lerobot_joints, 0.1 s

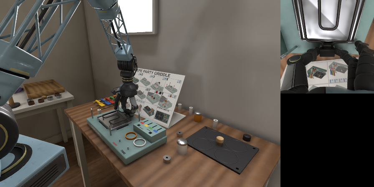R joints 26 33 21 113 -15 38 -55, 651 -82 70, -1 4 -100, 51 86 3, 40, tips 0 -33 174, 30 94 176, 0 31 177, -30 94 176. Torso joints 469. Base. Camera -105 -478 484, 87 36 -34, 38 -93 -3
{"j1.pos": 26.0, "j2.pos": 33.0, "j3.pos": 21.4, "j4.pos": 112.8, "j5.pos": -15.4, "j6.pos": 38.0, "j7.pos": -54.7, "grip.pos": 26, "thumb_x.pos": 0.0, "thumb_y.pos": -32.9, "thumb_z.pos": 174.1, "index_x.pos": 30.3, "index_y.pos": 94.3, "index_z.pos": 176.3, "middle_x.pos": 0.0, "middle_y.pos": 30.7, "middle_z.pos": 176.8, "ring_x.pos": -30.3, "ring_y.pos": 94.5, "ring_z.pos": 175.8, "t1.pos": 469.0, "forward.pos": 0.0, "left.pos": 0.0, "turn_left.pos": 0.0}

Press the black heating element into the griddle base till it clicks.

{"j1.pos": 26.1, "j2.pos": 33.1, "j3.pos": 21.5, "j4.pos": 112.7, "j5.pos": -15.3, "j6.pos": 38.3, "j7.pos": -54.8, "grip.pos": 17, "thumb_x.pos": 0.0, "thumb_y.pos": 0.5, "thumb_z.pos": 161.0, "index_x.pos": 30.3, "index_y.pos": 94.2, "index_z.pos": 176.3, "middle_x.pos": 0.0, "middle_y.pos": -20.5, "middle_z.pos": 151.3, "ring_x.pos": -30.3, "ring_y.pos": 94.6, "ring_z.pos": 175.7, "t1.pos": 468.1, "forward.pos": 0.2, "left.pos": 0.0, "turn_left.pos": 0.0}
